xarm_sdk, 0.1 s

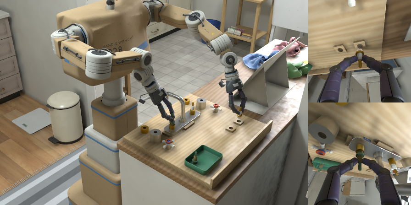R 444 -80 96, 48 23 -85, -43 90 0, 8, tips 0 -12 146, 0 13 146. L 635 166 90, 40 -8 -91, 19 98 0, 8, tips 0 13 145, 0 -11 146. Base. Camera 1218 -1111 960, -55 65 -52, 76 65 0
right.set_servo_cartesian([444.5, -80.1, 95.9, -179.9, 32.0, -154.4])
right.set_gripper_position(56)
right.move_thumb(0.0, -11.9, 145.5)
right.move_index(0.0, 12.9, 146.3)
left.set_servo_cartesian([635.0, 165.7, 89.7, 180.0, 24.2, 168.9])
left.set_gripper_position(55)
left.move_thumb(0.0, 13.4, 145.3)
left.move_index(0.0, -11.3, 146.2)
base.move(0.0, 0.0, 0.0)

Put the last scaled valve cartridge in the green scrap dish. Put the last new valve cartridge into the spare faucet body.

right.set_servo_cartesian([447.1, -80.9, 115.9, -179.8, 32.0, -154.8])
right.set_gripper_position(0)
right.move_thumb(0.0, 0.4, 140.0)
right.move_index(0.0, -6.0, 138.0)
left.set_servo_cartesian([621.3, 146.5, 124.7, 178.8, 21.8, 160.1])
left.set_gripper_position(0)
left.move_thumb(0.0, 0.9, 139.7)
left.move_index(0.0, 6.2, 137.7)
